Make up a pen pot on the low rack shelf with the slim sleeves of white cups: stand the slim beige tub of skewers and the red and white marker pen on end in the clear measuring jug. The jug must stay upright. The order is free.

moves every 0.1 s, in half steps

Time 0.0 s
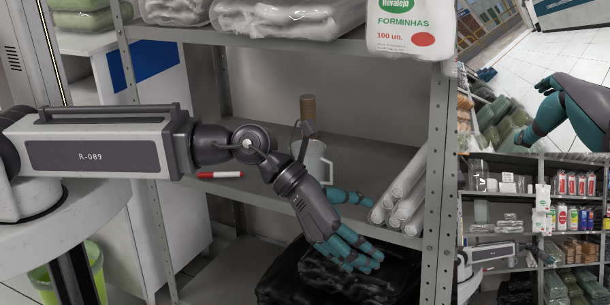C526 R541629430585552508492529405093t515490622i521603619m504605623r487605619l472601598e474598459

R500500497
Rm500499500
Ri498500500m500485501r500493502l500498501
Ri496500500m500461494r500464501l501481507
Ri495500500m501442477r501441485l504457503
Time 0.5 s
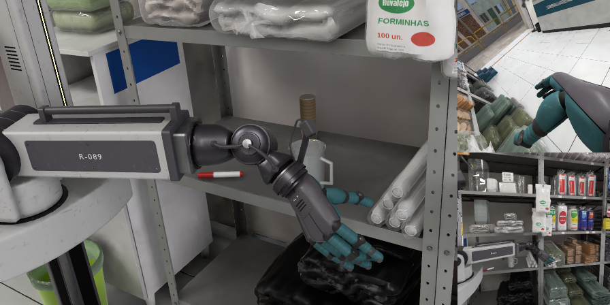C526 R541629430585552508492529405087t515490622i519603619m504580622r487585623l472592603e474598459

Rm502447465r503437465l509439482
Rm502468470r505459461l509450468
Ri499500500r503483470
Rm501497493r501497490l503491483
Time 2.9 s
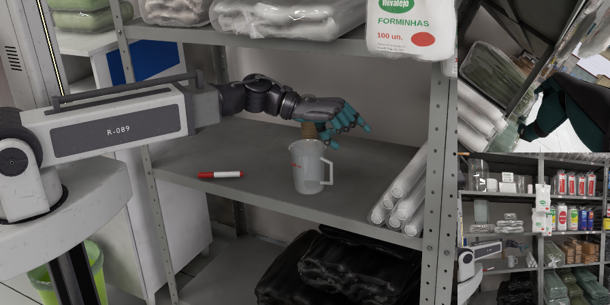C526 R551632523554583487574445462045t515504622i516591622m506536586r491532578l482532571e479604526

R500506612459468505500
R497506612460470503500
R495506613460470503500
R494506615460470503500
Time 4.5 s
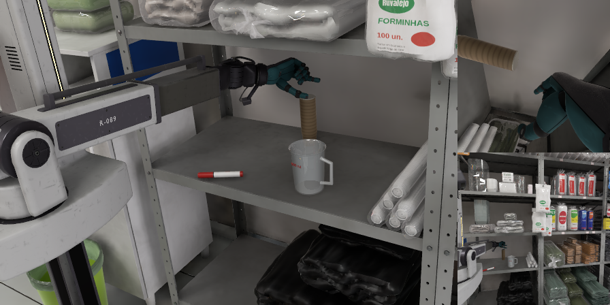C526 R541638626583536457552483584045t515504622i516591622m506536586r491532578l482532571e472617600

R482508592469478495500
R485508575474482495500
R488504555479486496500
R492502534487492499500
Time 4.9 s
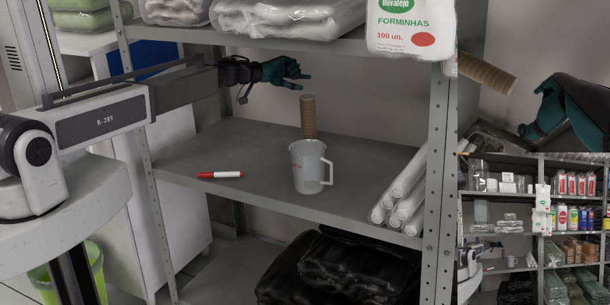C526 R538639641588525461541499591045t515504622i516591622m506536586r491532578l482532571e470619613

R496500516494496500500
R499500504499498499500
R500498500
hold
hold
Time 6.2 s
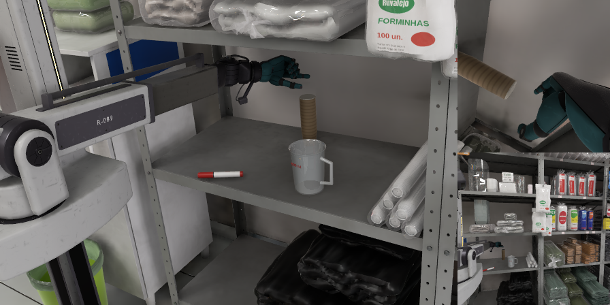C526 R538639642589524461540500592045t515504622i516591622m506536586r491532578l482532571e469619614

R507504504t500504499i500498500
R513514510t500505500i500495501
R513532510i500496501
R510546507
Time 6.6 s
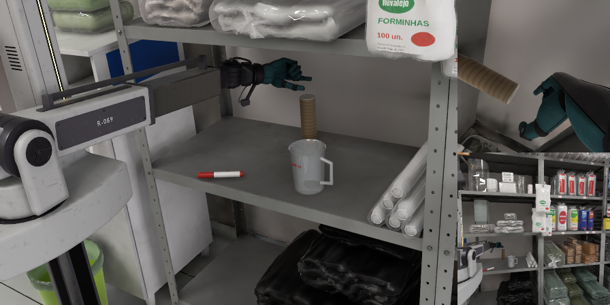C526 R540642644589524461540500592040t515508622i516588622m506536586r491532578l482532571e471623617

R507550504499498501500t500499500i500497500
R503548500t500503500i500492501m500499498r500499498l501500499
R500538497t499499500i499499500m500500501r500500499l501500500
R500528497t499500500m500500501
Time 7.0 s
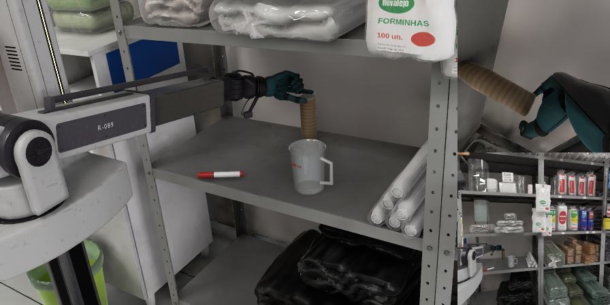C526 R541653645589524462539501592034t515510622i516582623m506536586r491531578l482532570e472632617

R501516499l500500501
R501506499
Ri500501500
hold
R500498497
hold
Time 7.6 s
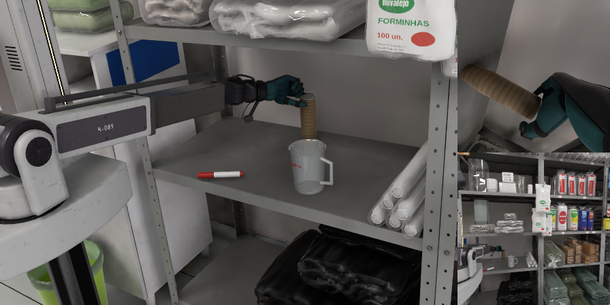C526 R541656645589524462539501592037t515508622i515586623m506536587r491532578l482532570e472634617

Rt501502500i500498500
Rt501505500i500494500
Ri500496500
Rt500503500i500494500
Ri500493500
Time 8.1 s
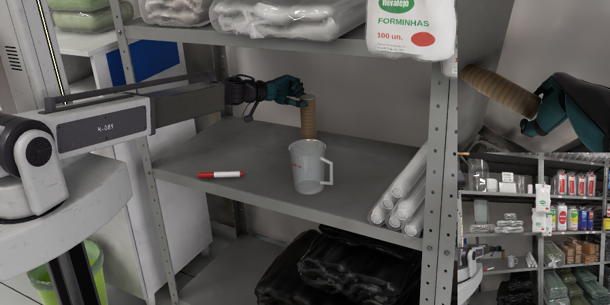C526 R541656645589524462539501592030t515513622i515580623m506536587r491532578l482532570e472634617

Rt500501500
Rt500502500i500494500
Rt500504500i499500500
Rt500504499i500497500m500500499l501500500
Rt501509498i501491499m500499497r500499497l501500498
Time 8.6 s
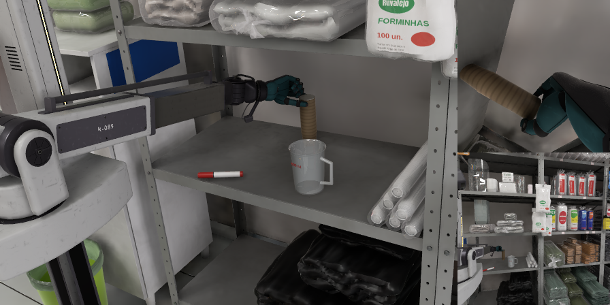C526 R541656645589524462539501592027t515514622i515576623m506536587r491532578l482532570e472634617

Rt501514497i502484498m501498496r500499496l502499496
Ri502484498m501498496r500499496
Rt500515498i501484498m500498496r500499496l502500496
Rm500498496r500499496l502500496
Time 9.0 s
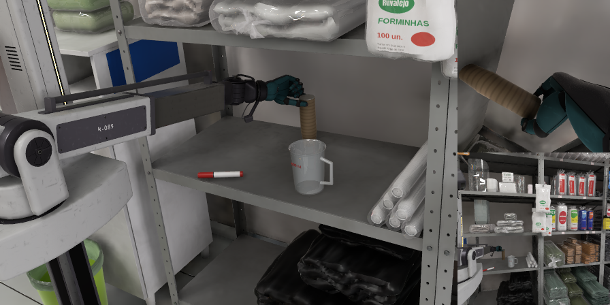C526 R541656645589524462539501592024t515515622i516574623m507534582r492530574l483531566e472634617

R500496497t501515497m500498496r500499496
R500486497t501516497m500499496r500499496l501499496
R500472492m500499496r500499496l500499496
R497454477501502499500m500499496r500499496
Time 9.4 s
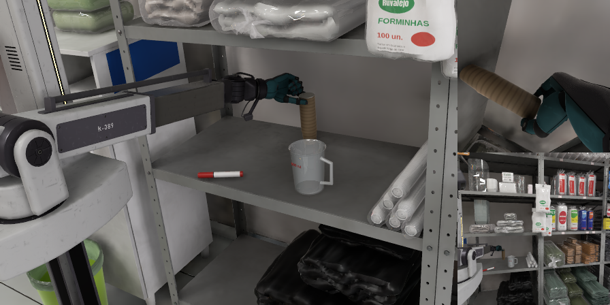C526 R541653644589524462539501592023t515515622i515574623m507532578r492529570l484530561e472631617

R495442462m500499496r500499496l500500497
R494438441500502500500m500499496r500499496
R492438422500504500500
R488440412500506500500m500500497r500500497l500501499
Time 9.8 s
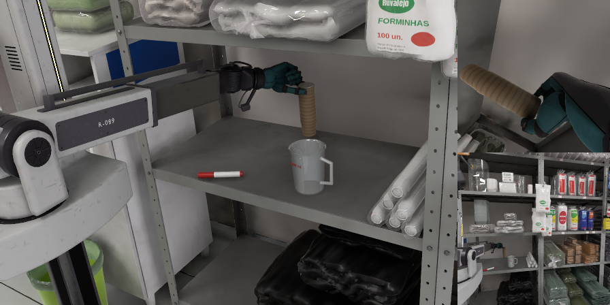C526 R540643635589524461540500592023t515515622i515574623m507531574r492528567l483530558e470621606

R488440410
R488442407500504500500
R488442407500506500500m500501498r500501498l501500500
R488446404500506500500
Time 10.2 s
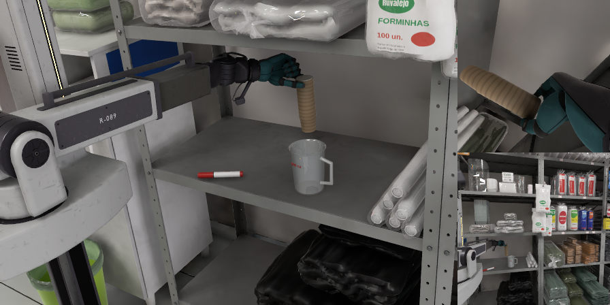C526 R536629613587525458543500590023t515515622i515574623m507532571r492528565l483531557e466610589

R489452403501506499500
R491464401501508499500
R491474398500508500500
R493488404500508500500
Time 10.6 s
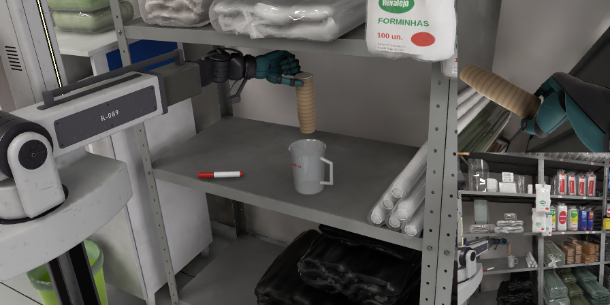C526 R534621592585525454547499588023t515515622i515574623m507532570r492529564l483531556e462603571

R495496417499508499500
R497502435499508499500
R497502452500506500500
R498502470
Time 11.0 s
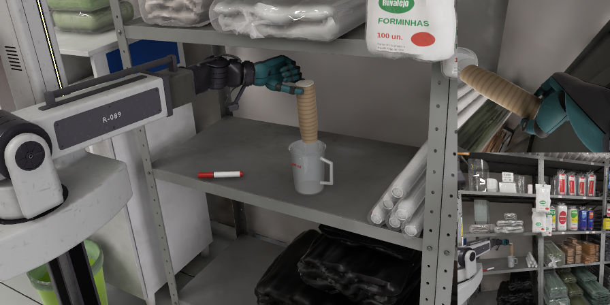C526 R533621578583524450551499586023t515515622i515574623m507532570r492529564l483531556e460604560

R501500484500502500500
R501500493
hold
hold
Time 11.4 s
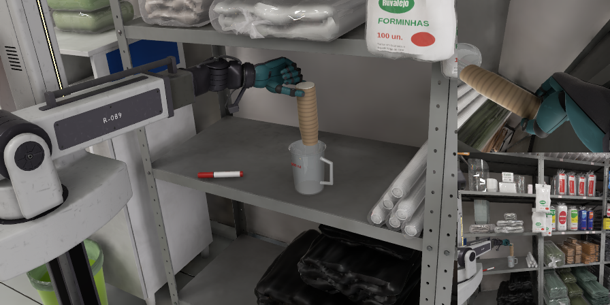C526 R533621576583524450552500585023t515515622i515574623m507532570r492529564l483531556e460604559

hold
R501510496
R504524493
R504540493
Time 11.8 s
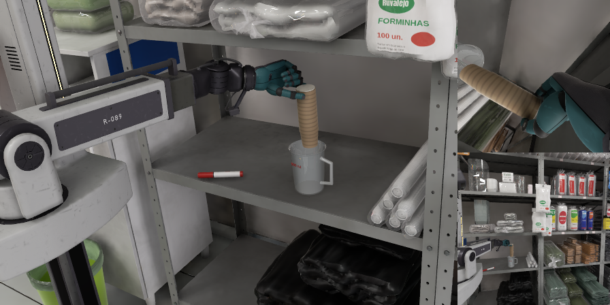C526 R533624575583524450552499585023t515515622i515574623m507532570r492529564l483531556e460606559

R503552494
R501564496
R500572497
R500574497
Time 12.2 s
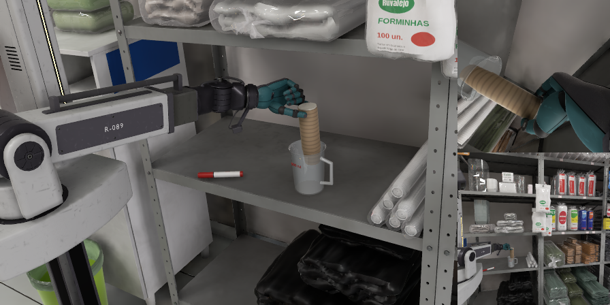C526 R534637575583524449552499585023t515515622i515574623m507532570r492529564l483531556e461617558

R500570497
R500560497
R500550497
R501538499
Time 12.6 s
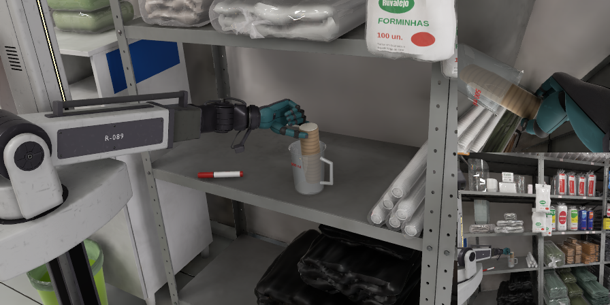C526 R534651575583524450552499585023t515515622i515574623m507532570r492529564l483531556e461628559

R501526499
R500514497
R500506497
hold
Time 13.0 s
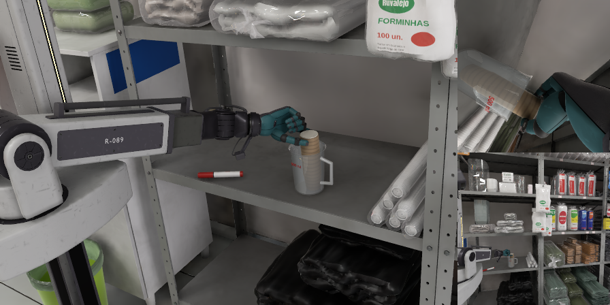C526 R534655575583524450552499585023t515515622i515574623m507532570r492529564l483531556e461632559

hold
Rt500512498i502488498
Rt500504500i501496500
R500496497t500499500i500501500r500500501
R500494497r500500501
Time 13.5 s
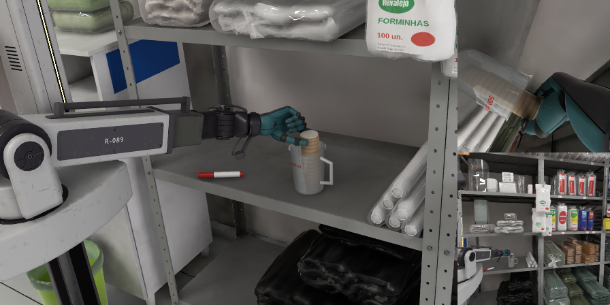C526 R534654575583524450552499585025t515514622i515576623m507532570r492529565l483531556e461631559

R500486497t500499500i499501500r500500499
R499478499501500501500t500499500r500500499
R492464503504500507500t500497500i500503500
R482456510507500515500t500494500i500508500m500500504r500500503l500500502
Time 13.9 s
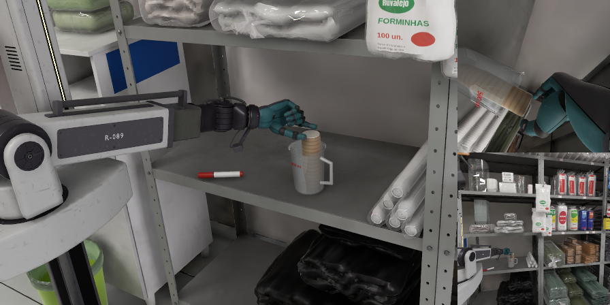C526 R532649576582528450552500585028t515512622i515578623m507532570r493529565l483531556e461627559

R468472519516498530500i500509500m500501507r499501505l499500505
R458496526523496542500t500497500m500502509r499501505l499501510
R454512527526496548500t500501500m500502509l499500506
R452520526529496551500m499503509r500501503l500500506
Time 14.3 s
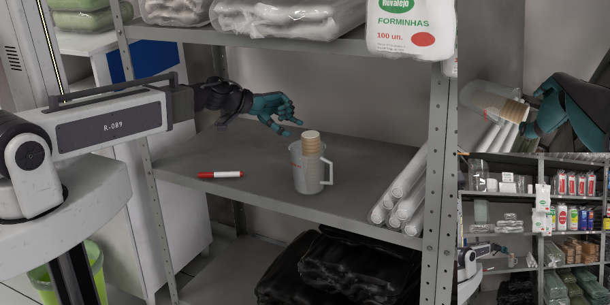C526 R523650582569559459550502587037t515508622i515586623m507534580r492530571l482531564e458614559

R454524524529494551500m500501503r500501503l500500505
R455526526530492552500m500501503r500501503
R456526524529492553500m500501503r499501503l500501504
R458526523526490554500r499501503
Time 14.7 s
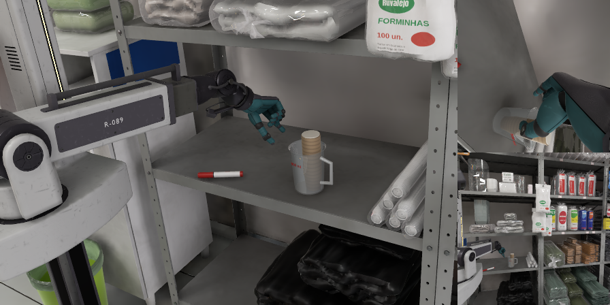C526 R512657588543587477544502590036t515509622i515586623m507535585r491531576l482531568e461608556

R456526522525488555500m500501503
R456528522525488555500r500500502l501501502
R456532522522486555500
R455536523520482554500
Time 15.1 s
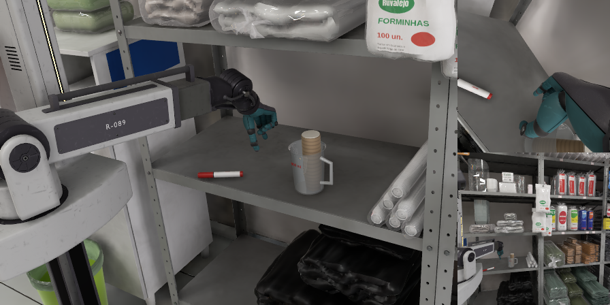C526 R500663594507600495534502594037t515509622i515586623m507536586r491532578l482532570e470609554

R455538523519480552500
R456540522517480554500
R461538517513482549500
R466536514509482542500
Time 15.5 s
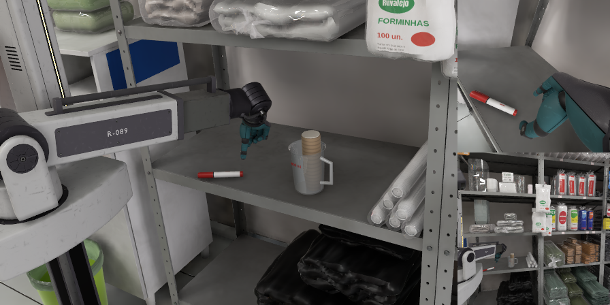C526 R490671600472596505519501598037t515509622i515586623m507536587r491531579l482532570e481618554

R475532512507486532500
R483528506504490524500
R490520502503496514500
R496512499501498507500
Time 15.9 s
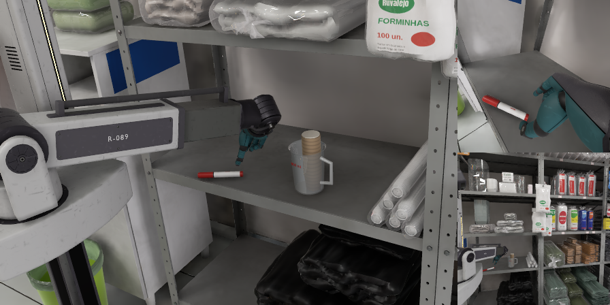C526 R486676602458591506513499599037t515509622i515586623m507536587r491531579l482532570e486626556

hold
hold
R501500499
hold
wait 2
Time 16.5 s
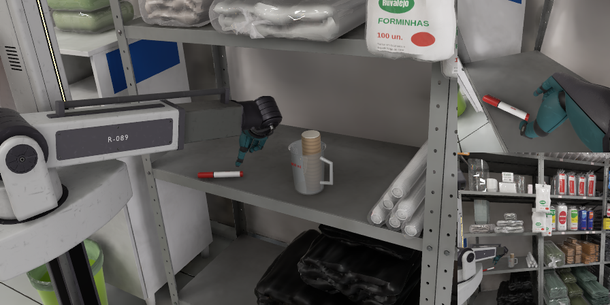C526 R486676602458590506512500599037t515509622i515586623m507536587r491531579l482532570e487627557

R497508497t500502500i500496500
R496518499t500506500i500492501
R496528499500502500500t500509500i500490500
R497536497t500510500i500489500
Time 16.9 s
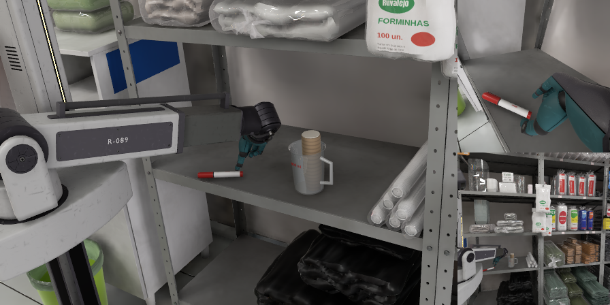C526 R485681602458590506513500599026t515516622i515577623m507536587r491531579l482532570e486630557

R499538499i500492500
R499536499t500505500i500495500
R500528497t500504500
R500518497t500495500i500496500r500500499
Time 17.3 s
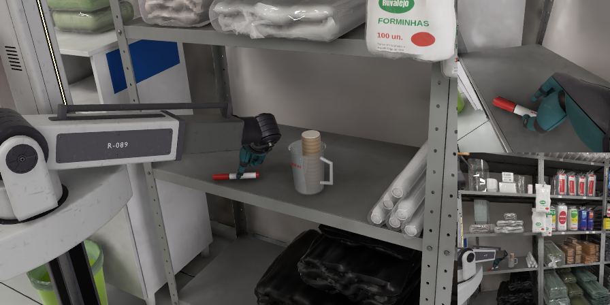C526 R485688602458590506513500599017t515522622i515571623m507536587r491531579l482532570e486637557

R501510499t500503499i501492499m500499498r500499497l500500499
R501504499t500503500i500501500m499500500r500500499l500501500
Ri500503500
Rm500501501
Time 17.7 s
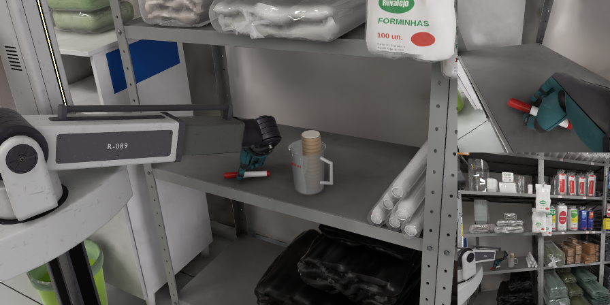C526 R485690602458590506513500599014t515524622i515570623m506536586r491532578l482533570e486638557

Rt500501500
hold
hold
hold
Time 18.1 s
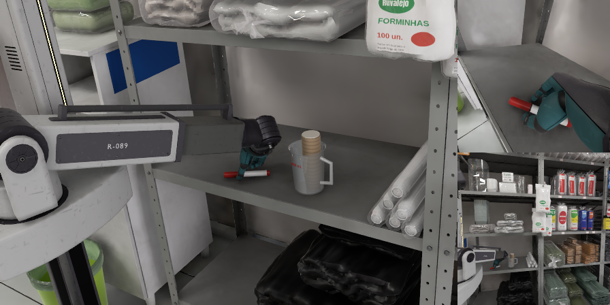C526 R485690602458590506513500599014t515524622i515571623m506537587r491532578l482533570e486638557

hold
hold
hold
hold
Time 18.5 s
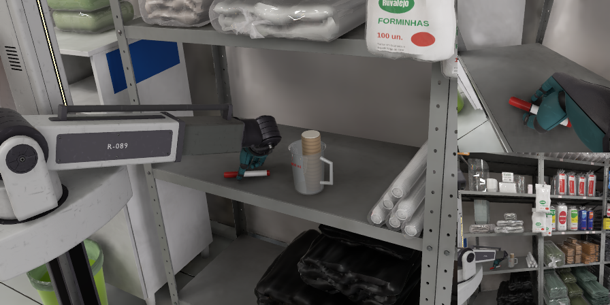C526 R485690602458590506513500599014t515525622i515571623m506537587r491532578l482533570e486638557

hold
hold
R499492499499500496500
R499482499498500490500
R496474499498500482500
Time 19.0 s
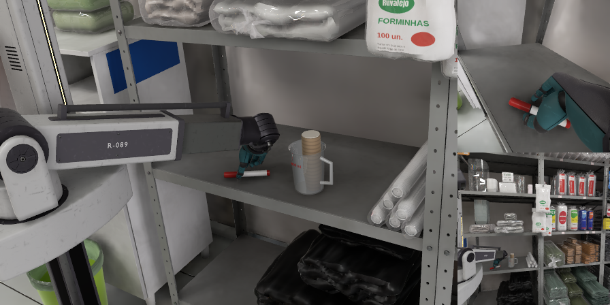C526 R485688602461592505513500599014t515525622i515571623m506537587r491532578l482533570e485636557

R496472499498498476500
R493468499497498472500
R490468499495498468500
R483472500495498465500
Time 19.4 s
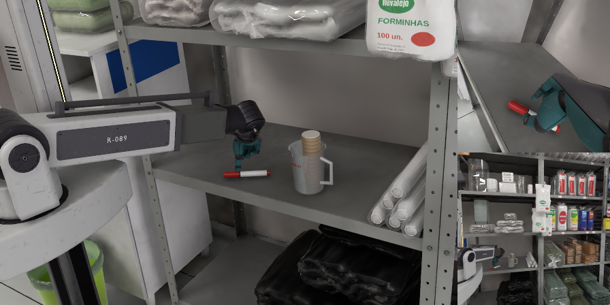C526 R484682602481598502512500599014t515525622i515571623m506537587r491532578l482533570e475627557

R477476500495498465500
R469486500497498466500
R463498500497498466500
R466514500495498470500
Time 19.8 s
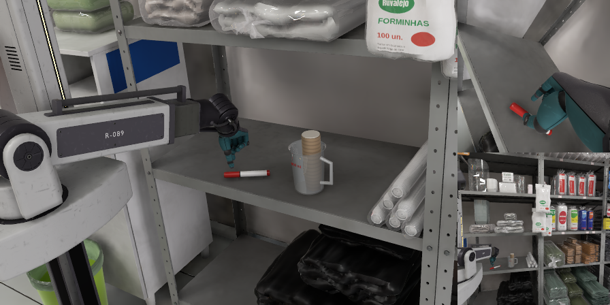C526 R479679602507600499511500599014t515525622i515571623m506537587r491532578l482533570e459623557

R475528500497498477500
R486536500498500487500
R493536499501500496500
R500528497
